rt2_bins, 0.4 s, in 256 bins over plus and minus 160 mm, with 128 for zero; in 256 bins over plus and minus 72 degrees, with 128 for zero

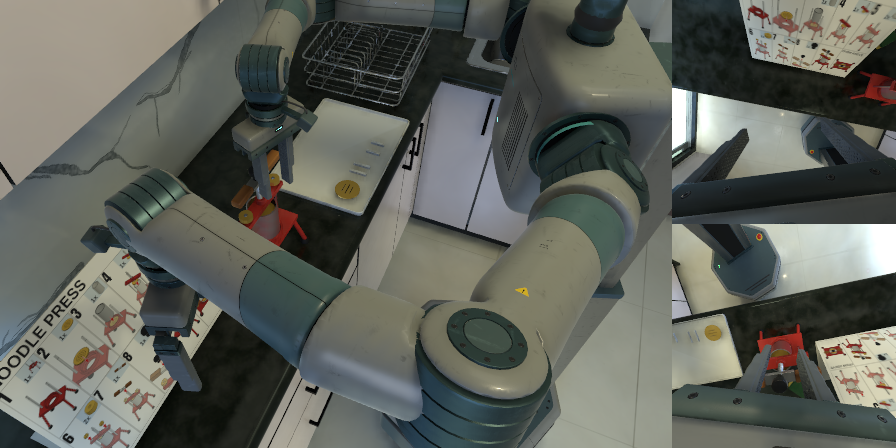R 551 44 1149, 0 0 -100, 64 77 0, 46. L 599 413 1230, 0 0 -100, 0 -100 0, 128. Camera 397 749 1891, 3 -64 -77, -100 -6 0

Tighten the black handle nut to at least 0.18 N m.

0 85 163 128 128 128 128 163 128 128 128 128 128 128 0
